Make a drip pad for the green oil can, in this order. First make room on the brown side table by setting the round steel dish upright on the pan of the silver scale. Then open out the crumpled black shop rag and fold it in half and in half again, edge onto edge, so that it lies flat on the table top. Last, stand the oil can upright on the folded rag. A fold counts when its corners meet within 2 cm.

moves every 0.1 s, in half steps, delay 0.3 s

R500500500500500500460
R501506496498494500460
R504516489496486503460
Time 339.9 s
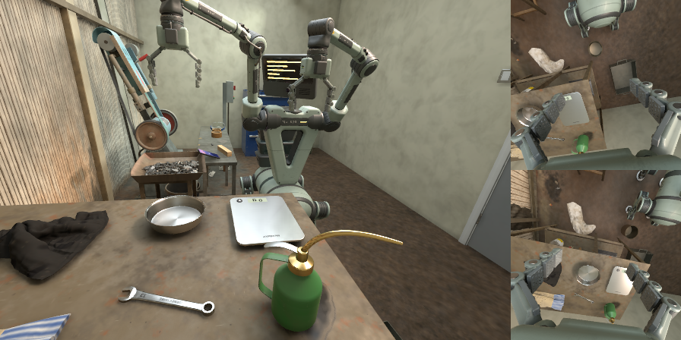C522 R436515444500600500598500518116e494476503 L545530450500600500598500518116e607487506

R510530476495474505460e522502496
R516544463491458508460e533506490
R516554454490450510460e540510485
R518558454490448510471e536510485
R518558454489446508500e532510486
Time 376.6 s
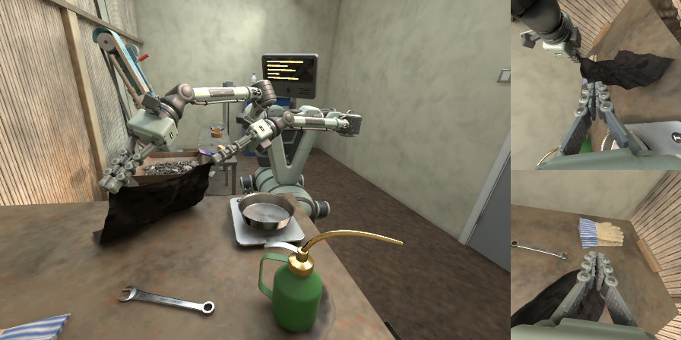C522 R433552348470557424405481524002e503518462 L476553390429530436474573563001e591543475

R485432521486516480500 L521434468451500478500
R489438520487516482500 L519440470456498479500
R493454516491512485500 L516458475467498486500
R494472509496508491500 L509474484480500491500
R496488503 L505488491491500495500
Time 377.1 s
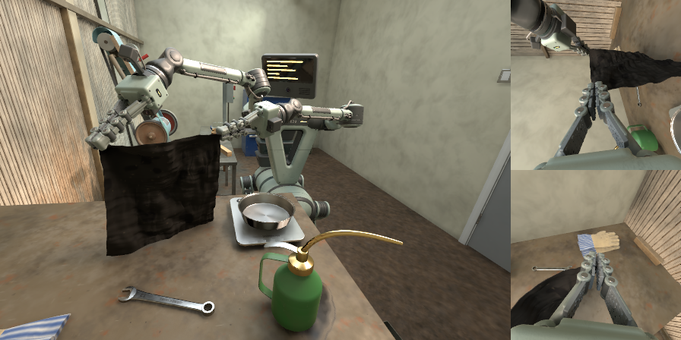C522 R429532352473554421407506536002e499510466 L482535382430513430496598521001e592535476

hold
hold
hold
hold
hold
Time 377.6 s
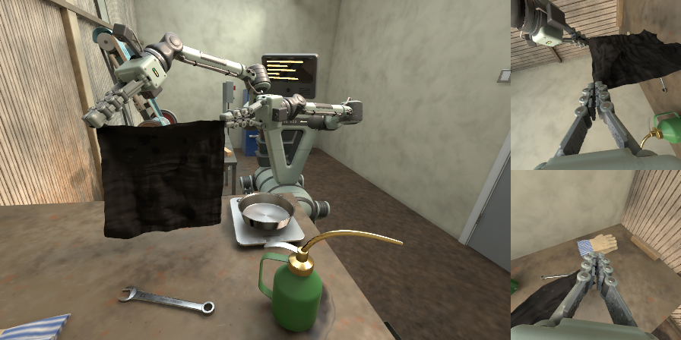C522 R428525355472553420410515542002e499508468 L484528378431506428504600504001e591532477

hold
hold
hold
hold
hold
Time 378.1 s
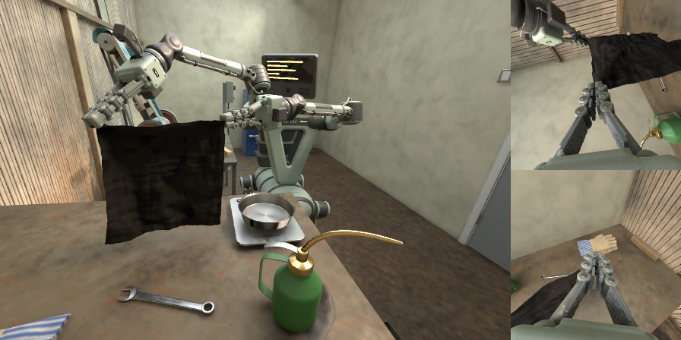C522 R428525355472553420410515542002e499508468 L484528378431506428504600504001e591533477

hold
hold
hold
hold
hold
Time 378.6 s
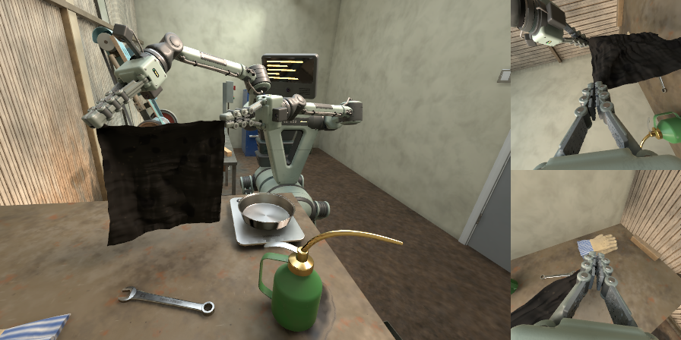C522 R428525355472553420410514541002e499508468 L484528378431506428504600504001e591533477

hold
hold
hold
hold
hold
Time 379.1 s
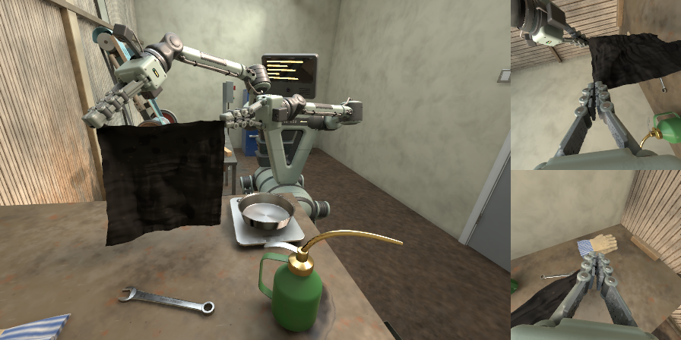C522 R428525355472553420410514541002e499508468 L484528378431506428504600504001e591533477

hold
hold
hold
hold
hold
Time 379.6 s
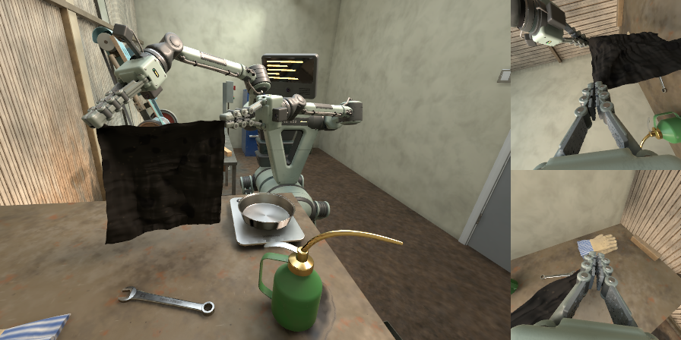C522 R428525355472553420410514541002e499508468 L484528378431506428504600504001e591533477

hold
R500502502 L500502500
R498512502 L498512502
R499524504e505496503 L499524504502502498500
R494538511502502500500 L496536511503504495500
